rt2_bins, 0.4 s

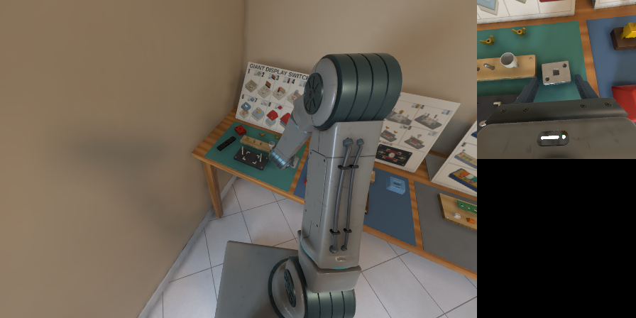R 545 15 19, 61 -22 -76, -34 -94 0, 74. Base. Camera 0 160 634, 64 8 -76, 13 -99 0

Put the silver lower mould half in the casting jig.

0 128 128 128 128 128 128 176 128 128 128
